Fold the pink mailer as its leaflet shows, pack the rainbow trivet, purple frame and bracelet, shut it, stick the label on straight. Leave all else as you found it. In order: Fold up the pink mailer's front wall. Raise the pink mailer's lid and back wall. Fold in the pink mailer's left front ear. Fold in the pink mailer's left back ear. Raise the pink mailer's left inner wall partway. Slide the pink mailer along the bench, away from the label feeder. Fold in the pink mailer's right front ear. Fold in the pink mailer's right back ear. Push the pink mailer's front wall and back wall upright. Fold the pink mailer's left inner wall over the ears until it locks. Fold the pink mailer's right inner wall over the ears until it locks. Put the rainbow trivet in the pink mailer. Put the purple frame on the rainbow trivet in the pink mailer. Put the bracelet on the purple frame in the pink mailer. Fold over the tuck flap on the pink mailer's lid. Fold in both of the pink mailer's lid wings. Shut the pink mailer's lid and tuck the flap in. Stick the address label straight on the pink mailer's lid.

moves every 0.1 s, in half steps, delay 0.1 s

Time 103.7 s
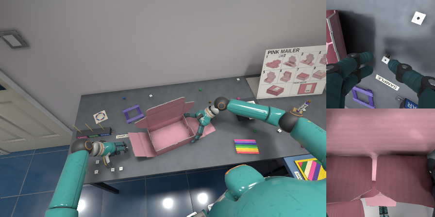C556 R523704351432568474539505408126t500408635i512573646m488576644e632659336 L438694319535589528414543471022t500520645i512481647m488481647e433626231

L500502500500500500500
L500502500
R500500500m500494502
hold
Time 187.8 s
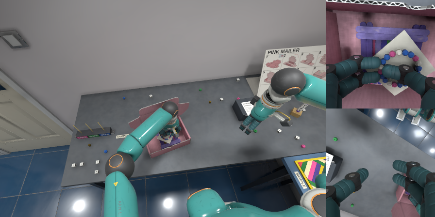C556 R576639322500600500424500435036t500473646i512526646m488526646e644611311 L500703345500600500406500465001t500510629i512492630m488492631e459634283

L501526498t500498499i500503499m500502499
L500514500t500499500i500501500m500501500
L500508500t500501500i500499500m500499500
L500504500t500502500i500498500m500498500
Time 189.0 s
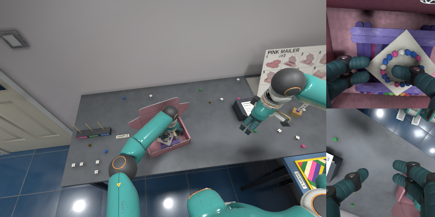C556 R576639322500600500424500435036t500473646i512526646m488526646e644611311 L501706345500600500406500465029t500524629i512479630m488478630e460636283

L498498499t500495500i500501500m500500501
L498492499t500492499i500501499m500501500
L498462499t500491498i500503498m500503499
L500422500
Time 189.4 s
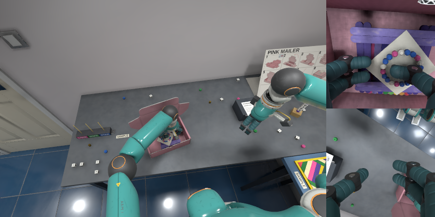C556 R576639322499600500424500435036t500473646i512526646m488526646e644611311 L500703345500600500406500465022t500518628i512480630m488479630e459635283

R470502510505486498500e473494520 L498404495500502500500t500503501i500500501m500501500
R429506524512466496500e441486544 L494408487500506500500t500504501i500500501
R401508535517454496500e420476553 L487436482508522497500i500499501
R396510537517452496500e418468546 L485472477513542494500t500503500i500498500m500499500
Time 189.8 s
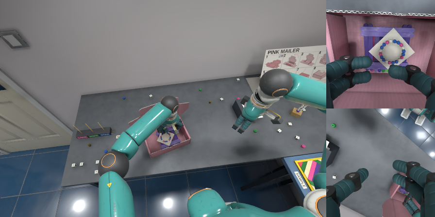C556 R566639326501600506436505423036t500473646i512526646m488526646e637610315 L500686343500600502405501469022t500520629i512481630m488480630e455627283

R398508536517452496500e422462537 L483494472517554494500t500503500i500497500m500498500
R401506535518450498500e425458527 L482498468520558493500
R403508536518450498500e424474525 L479508464518556492500e430508458
R401506535519450496500e421492523 L479508464518556492500
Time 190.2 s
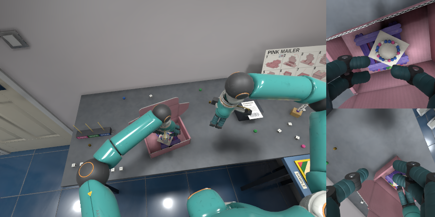C556 R544641334500598518469517407036t500473646i512526646m488526646e620602324 L496684337508599513401507509027t500522629i512478631m488479630e440627277

R402500533519454496500 L479508464519558494500
R400494533516456497500 L479512464519558494500
R401484529516458497500 L479510466518558492500
R403476525514462497500 L479508466518558492500
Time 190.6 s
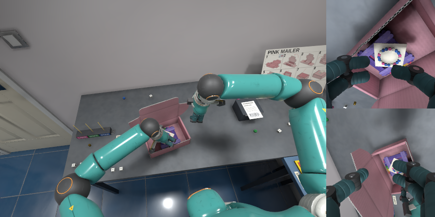C556 R522641341494595529503529404036t500473646i512526646m488526646e601601329 L492686330520596522414506551027t500523629i512478631m488478630e427629267

R403470525513464499500 L479508464518556492500
R404472528513466499500 L479510464518556492500
R414484536511474498500 L479510466519558494500
R423498546506484500500 L479508466519558494500
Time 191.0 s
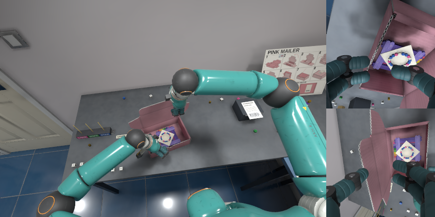C556 R501635347488592536527538412036t500473646i512526646m488526646e584598328 L487688322535591523444501583027t500523629i512478631m488478630e417632255

R452504537502492501500 L485506477513540494500
R481504516 L493502491505518498500
hold
R503500499502500501500 L502500501
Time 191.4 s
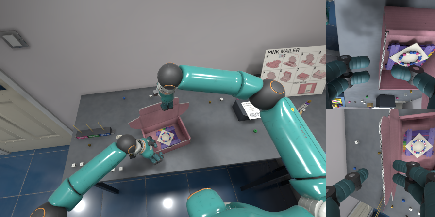C556 R492635353486592537532539414036t500473646i512526646m488526646e574598327 L485689318542588521465495594027t500523629i512478631m488478630e412633248

hold
hold
hold
hold
L500500500
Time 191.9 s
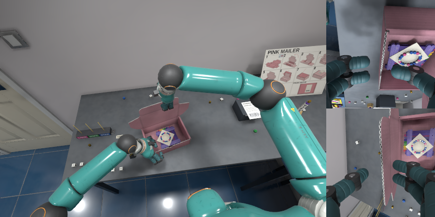C556 R492635353486592537532540414036t500473646i512526646m488526646e574598327 L485689318542588521465495593027t500523629i512478631m488478630e412633248

hold
hold
R502518505t500501500 L501522503
R505538510t500505499i500497500m500496500 L502544505
R505548510t500503500i500498500m500497500 L503556508
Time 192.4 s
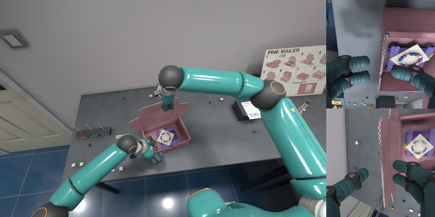C556 R492639354486592537532540414034t500474645i512526646m488525646e575601328 L485693319542588521465495593027t500523629i512478631m488478630e413636248

R503542508t500505498i500497499m500496499 L503550508
R502532505t500511497i500492498m500492498 L500536504e506512502
R501520503t500499500i500499500m500500501 L500520500
Ri500501501m500502501
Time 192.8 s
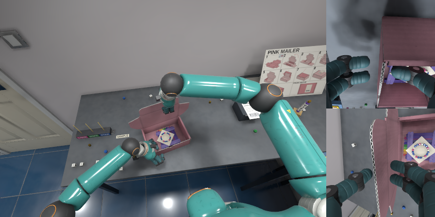C556 R493646355486592537532540414020t500482643i512520645m488519645e576604328 L485701320542588521465495593027t500523629i512478631m488478630e415639249

hold
R500500500t500497501m500502500
Rt500503501i500496501m500495500 Lt500494500i500505500m500505500
hold
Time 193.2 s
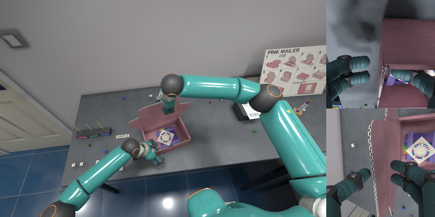C556 R493647355486592537532540414030t500476645i512523646m488523647e576605328 L485702320542588521465495593027t500523629i512478631m488478630e415639249

Rt500505500i500495500 Li500505500
Rt500505500i500494500m500495500 Li500505500m500505500
Rt500506500i500494500m500495500 Lt500498500i500505500m500505500
Rt500505500i500495500m500495500 Lt500503500i500505500
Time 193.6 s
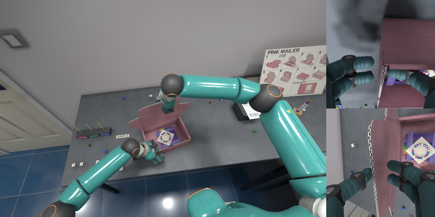C556 R493647355486592537532540414016t500483646i512516647m488516647e576605328 L485702320542588521465495593015t500517629i512485631m488485630e415639249

Rt500505500i500494500m500495500 L500502500i500505500m500505500
Rt500505500i500494500m500495500 Li500505500m500505500
Rt500505500i500494500m500495500 Li500505500
Rt500505500i500494500m500495500 Li500505500m500505500
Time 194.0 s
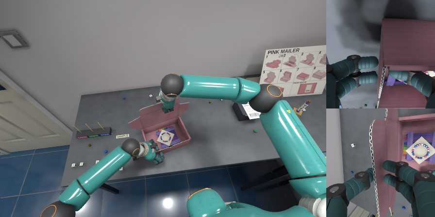C556 R493647355486592537532540414006t500488646i512511647m488511647e576605328 L485702320542588521465495593013t500520629i512490631m488490630e415640249

Rt500505500i500494500m500494500 Li500505500m500505500
Rt500505498i500495498m500496498 Li500504500m500505500
Rt500515492i500488494m500489495 Lt500496499i500501499m500500499
Rt500525485i500481489m500482490 Lt500490497i500504497m500503497
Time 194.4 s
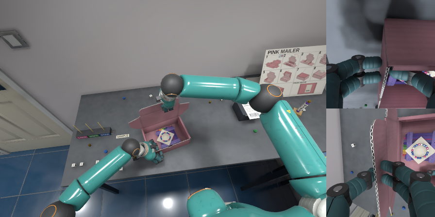C556 R493647355486592537532540414001t500490646i512507648m488508647e576605328 L485702319542588521465495593008t500520629i512494631m488495631e415640249

Rt500527483i500479488m500480489 Lt500483493i500510494m500509494
Rt500527483i500478488m500479489 Lt500483491i500512492m500512493
Rt500526484 Lt500500501i500500501m500499501
Lt500494498i500505498m500503499
Lt500489493i500510494m500508495
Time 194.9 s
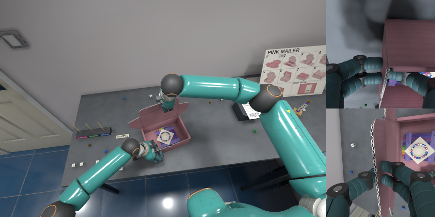C556 R493647355486592537532539414000t500492645i512506646m488507646e576605328 L485702320542588521465495593000t500512628i512496630m488496629e415640249

Lt500486491i500512492m500510493
R504504491507500503500 Lt500485490i500513491m500512493
R511514472522500509500e530500505 L500504500t500485491
R515524461532500510500
R514532463534500511500
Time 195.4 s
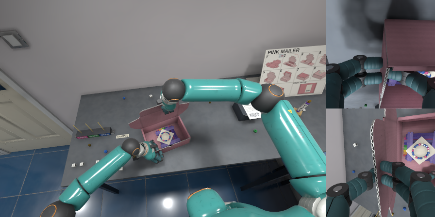C556 R494648353483588544531547417000t500492645i512506646m488507646e579605329 L485702320542588521465495593000t500511628i512496630m488496629e415640249

R511540472534500513500
R508544479534500513500
R506548483532500510500
R505552487532500510500
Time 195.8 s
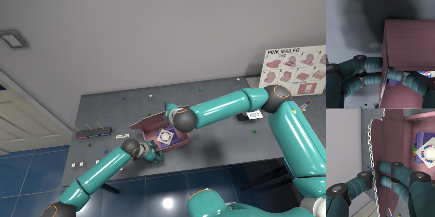C556 R497651345474569568524573436000t500489646i512503644m488503644e583609330 L485702319542588521465495593000t500511628i512496630m488496629e415640249

R504552491527500508500t500516493i500492497m500492497
R502548494518500505500t500501500i500501501m500501501
R501538496510500502500t500499500i500501499m500501499
R502530494t500498500i500502499m500502499
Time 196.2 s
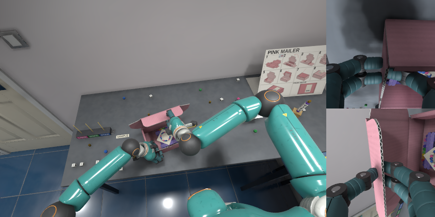C556 R498659343470553579519585450000t500488646i512505646m488505646e582616330 L485702319542588521465495593000t500511628i512496630m488496629e415640249

R501528496t500497500i500502499m500502499
R499534502t500494499i500510500m500509500
R498538506t500486499i500520500m500520501
R496536509t500486499i500521501m500521501
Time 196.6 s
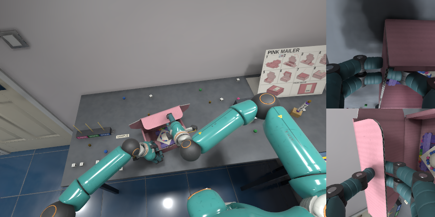C556 R498663342469552580518585451010t500481646i512508645m488509645e581618330 L485702319542588521465495593000t500511628i512496630m488496629e415640249

R496532509t500489498i500513501m500513501
R497528507i500505501
R500524506t500501499
R500520504t500505499m500499500
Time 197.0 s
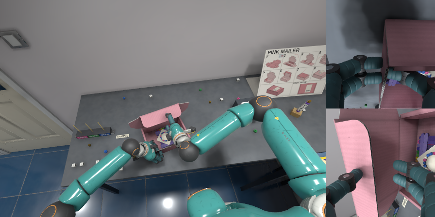C556 R497669343469552580518585451047t500463645i512527647m488527646e581622330 L485702319542588521465495593000t500511628i512496630m488496629e415640249

R501516503t500508500
R502514501t500510500
R501514498t500512500
Rt500512500
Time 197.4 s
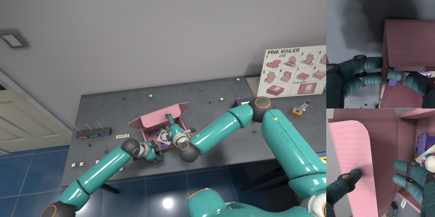C556 R497671343469552580518585451044t500465645i512526647m488526646e581623329 L485702319542588521465495593000t500511628i512496630m488496629e415640249

Rt500511500
R501508503
Rt500507499
R501506503t500505499
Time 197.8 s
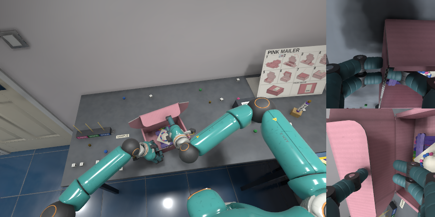C556 R497672343469552580518585451035t500474646i512526647m488526646e581623329 L485702319542588521465495593000t500511628i512496630m488496629e415640249

hold
R504496495t500502499
R510480480t500501500
R516466463494500498500 Lt500492496i500507496m500506497
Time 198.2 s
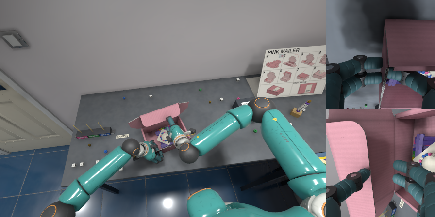C556 R498671341470553579519585451033t500476645i512526647m488526646e581622330 L485702320542588521465495593000t500511628i512496630m488496629e415640249

R526460450489500496500t500499500 Lt500501500i500501500m500501500
R543470467477498500500t500501500i500499500 Lt500502500i500499500m500499500
R563490509460490510500t500505499i500495499m500496500 L500502500t500503500i500497500m500497500
R580508543448486519500t500506499 L496490499t500503500i500496500m500496500
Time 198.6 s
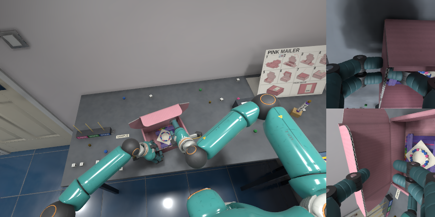C556 R505664334468563571520578440033t500476645i512526647m488526646e594617330 L485702320542588521465495593001t500513628i512496630m488496629e415640249

R589516558443484521500t500501500i500497500m500498500 L491470496t500507500i500488500m500488500
R584514560445482520500t500503500i500497500m500497500 L484458496t500512501i500484500m500484501
R573506562452484520500t500497501i500500501m500499500 L483460494t500508501
R563502565454486519500e580488458 L482462497501500498500t500503501i500492501
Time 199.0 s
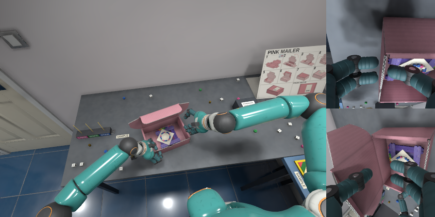C556 R523667345452579537519551416025t500480645i512522646m488522646e629612321 L483695319542588521465495593021t500522629i512484630m488484630e412635247

R557500571457488518500e549518474 L473458505501498496500
R551496573459488519500e521542489 L463452512503498493500t500499500
R537498572459486517500 L458448516505498491500i500499500
R506494573464488516500 L452442520506498489500
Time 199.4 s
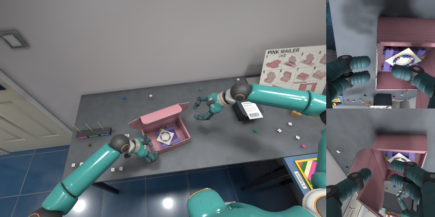C556 R533667358440580510521528406028t500477645i512522647m488522646e635616318 L478687320544587523464494593027t500523629i512479631m488478630e410632244

R486498572469490514500 L444442524507496488500
R486500544482494508500 L434448528507496488500
R494500515 L424454531507496488500
L415464532509496488500
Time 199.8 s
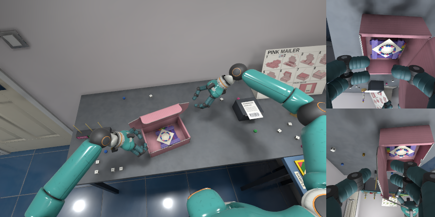C556 R532665371433573488527509404028t500477645i512522647m488522646e624624323 L464673326552581529461493592028t500523629i512478631m488478630e406628238

L414478536509496488500e498500495
L431490557506496489500e512506526
L455494573505498491500e527510553
L480498552
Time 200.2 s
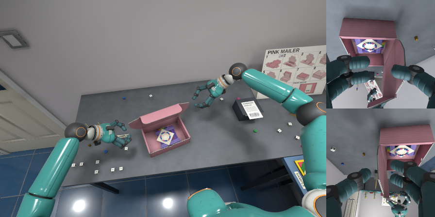C556 R532665371433573488527509404028t500477645i512522647m488522646e624624323 L447668336557574534457491590028t500523629i512478631m488478630e409629243

hold
hold
L499502497500498500500
R496506500 L501506503
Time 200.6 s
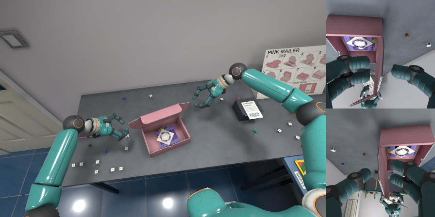C556 R532665371433573488527509404028t500477645i512522647m488522646e624624323 L446668341558573535457491590028t500523629i512478631m488478630e410629245

R477524498502498501500 L515524512502500501500
R460542493504496501500 L531542520504502501500
R456546492504496501500 L533546521504502501500
R464536495504498500500 L525536518504500501500
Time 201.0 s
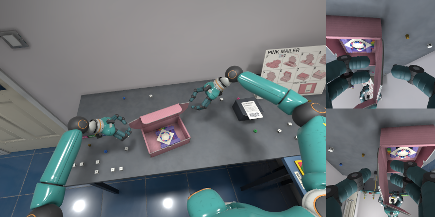C556 R527671370433573488528511405028t500477645i512522647m488522646e619628324 L450674344558573536458489590028t500523629i512478631m488478630e412633248

R477522498 L517524511
R488514498t500504500i500495499m500497500 L511514506t500496500i500504500m500504500
Rt500505500i500494499m500496500 L503506503t500495500i500505500m500505500
R498502499i500494500 Li500505500
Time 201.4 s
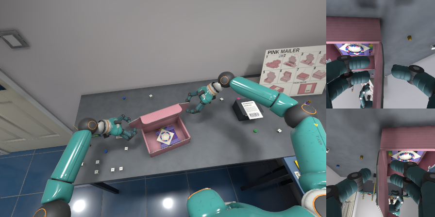C556 R522676370433573489529512405025t500478645i512521647m488521646e617630325 L453678346558573537458488590025t500521629i512479631m488480630e414635249

Rt500505500i500496500m500496500 Lt500497500i500505500m500505500
Rt500505500i500496500m500496500 Lt500498500i500505500m500505500
Ri500495500m500496500 Lt500497500i500505500
Rt500505500i500495500m500496500 Lt500497500i500505500m500505500
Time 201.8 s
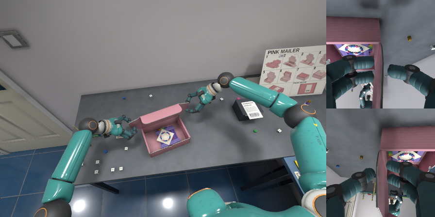C556 R522676370433573489529512405014t500485645i512515646m488516646e617630325 L453679346558573537458488590015t500517629i512485631m488485630e414635249

Rt500505500i500495500m500496500 Lt500496500i500505500m500505500
Rt500505500i500495500m500496500 Lt500496500i500505500m500505500
Rt500505500i500495500m500496500 Lt500496500i500505500m500505500
Rt500505500i500495500m500496500 Lt500496500i500505500m500505500
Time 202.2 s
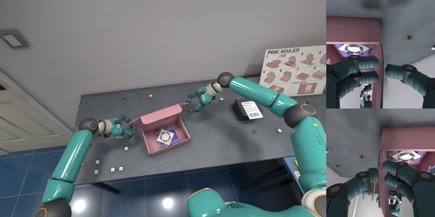C556 R522676370433573489529512405005t500489645i512510647m488512646e617630325 L453679346558573537458488590007t500514630i512490631m488490630e414635249

Rt500503500i500495500m500496500 Lt500496500i500505500m500505500
Rt500499500i500500499m500496501 Lt500500499i500501500m500501500
Rt500506497i500495498m500497499 Lt500495496i500504497m500504497
Rt500517491i500488494m500490495 Lt500489491i500508493m500509493
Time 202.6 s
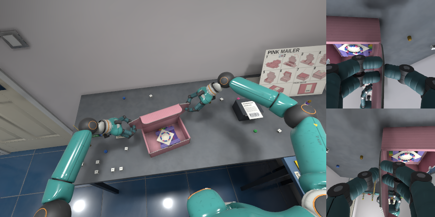C556 R522676370433573489529512405001t500490646i512508647m488508647e617630325 L453678346558573537458488590000t500511630i512494631m488493631e414635249

Rt500526484i500481490m500483490 Lt500484488i500512491m500513491
R501500498500502500500t500528483i500478489m500481489 L501500498500498500500t500486490i500511493m500512492
R503502493499518502500t500526484e529490492 L503500493500480500500t500485491i500512493m500512493
R506504485499538504500e551482483 L505502487501462498500
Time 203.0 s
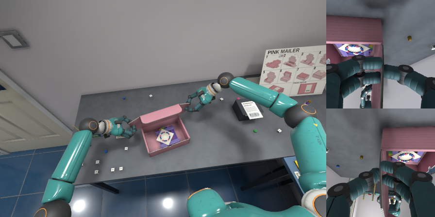C556 R522676369432573493524512404000t500493645i512507646m488508646e619629324 L454679346555573540453488587000t500510628i512495630m488494630e412635247

R507502477500548506500e557478479 L509502482504452495500t500485490
R503502475499550508500i500479489m500481490e550472481 L511502483504450495500m500513492
R500502477497550507500e535470486 L512504485502450494500
R498502476498546506500e523482490 L513504488500452494500
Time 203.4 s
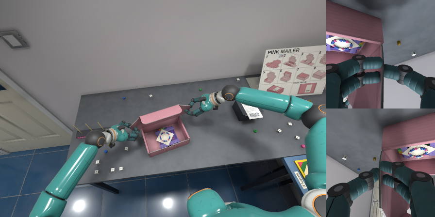C556 R523677365431570517487511401000t500493645i512506646m488508646e630623320 L456679342540570559425488565000t500509629i512495630m488494630e407632238

R495504474498546506500e514510490 L515502489500452494500e496514483
R492504476497548507500e505534493 L516502491502450494500e504536489
R489504479497552507500 L517502494502448494500e511546500
R487502482497554507500 L517502496503448493500
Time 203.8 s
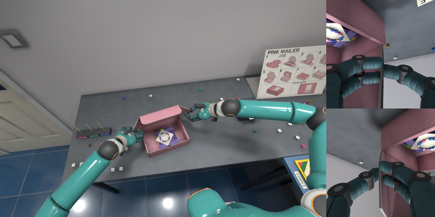C556 R522677360436568536458509410000t500493645i512505646m488508646e632626319 L458680340523568570408491539000t500509629i512495630m488494630e406635235

R486504482497554507500 L516502497505446493500
R485502484499554508500 L518502498504446495500
R484502485500554506500 L517502500504446495500
R482504485502554507500i500481490m500479489 L519502501506446496500
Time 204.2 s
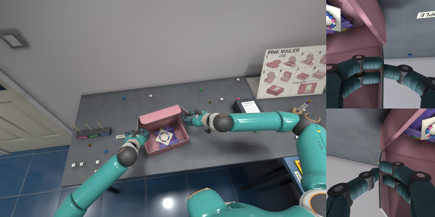C556 R519677356454566560423504436000t500493645i512505646m488509646e622640321 L462680340494565575400496496000t500509629i512495630m488494630e414649241

R480504484501554509500 L519502501507446494500
R480504484503554510500 L519504501508446495500
R482506485505550510500 L517504500510450495500
R486508486510544512500 L518506498513456499500
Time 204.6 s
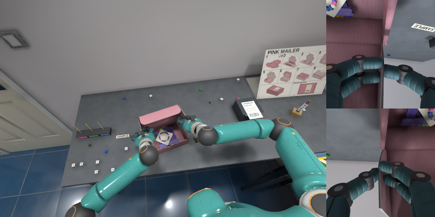C556 R515678353475562575405498469000t500493645i512505646m488509646e604651322 L466680340469562572409502459000t500509629i512495630m488494631e427659251

R493514485517530513500 L514512492520470503500
R500520483524516511500 L509516488527484508500
R506524483530506511500 L506520485531494510500
R508526484534502513500e512528481 L504524484534498513500
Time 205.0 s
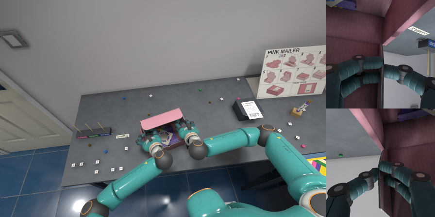C556 R514681350482549585402493483000t500493645i512505646m488510646e598657319 L468682338456549576415507447000t500509629i512495630m488494631e432664253

R509528486534496511500i500483491m500477488e515524482 L501524485533502515500
R509530488536492507500e521520484 L501526487532508518500t500486490m500514490
R514528492536484501500 L496526488526518523500
R517524496535472492500 L493522489519528529500
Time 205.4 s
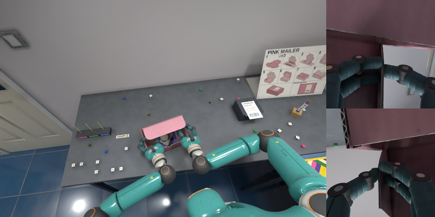C556 R516686347473521594404492474000t500493645i512506646m488509646e603663315 L469687335457521588411508455000t500509629i512495630m488494631e430669244

R515520499524474488500 L493518491512524526500
Ri500480490 L495512496503512514500
R505504504503498497500
R503502503t500524485i500478489 L496502500500500500500
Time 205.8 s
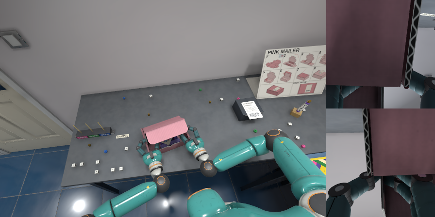C556 R518688347463513592407500463000t500494645i512508646m488509646e609661315 L469689334466512593406499466000t500509629i512495630m488494631e426668240

hold
R500500500500500500500
hold
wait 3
R500500500500500500500
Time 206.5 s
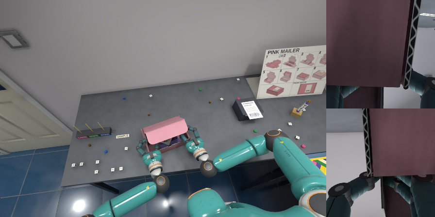C556 R517688347463512592407500462000t500494645i512507646m488508646e609661315 L469689334466512593406499466000t500509629i512495630m488494631e426668240

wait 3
Rt500516491i500485493m500486493
R502500501t500504499i500496499m500496499
R503502503501502498500t500499500i500501500m500501500
Rt500498500i500502500m500502500 Lm500514489
Rt500497499i500503499m500503499
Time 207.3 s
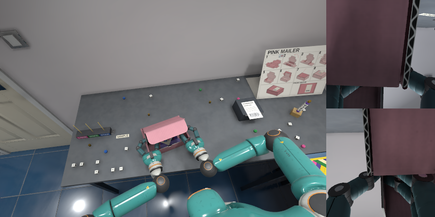C556 R518688347463513592407500463001t500492645i512510647m488511647e609661315 L469689334466512593406499466000t500509629i512495630m488494631e426668240

Rt500493499i500504499m500504499
R502500501t500485500i500513499m500514499
Rt500486501i500514500m500516500
Ri500510500m500510500
